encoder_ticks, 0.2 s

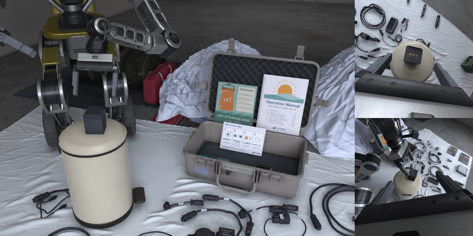R joints 30 41 -16 114 -86 82 -62, 422 -124 616, 13 82 -56, 94 8 34, 110. L joints 36 24 -57 119 22 -92 51, 429 40 473, 50 -18 -85, -26 -96 5, 110. Torso joints 13. Camera 1439 44 902, -85 22 -47, 26 97 -1
2393,2513,1870,3342,1068,2982,1341,110,2453,2317,1402,3401,2298,1003,2626,110,13

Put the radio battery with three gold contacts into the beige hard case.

2393,2513,1870,3341,1068,2982,1341,110,2453,2311,1401,3389,2299,1006,2623,94,13
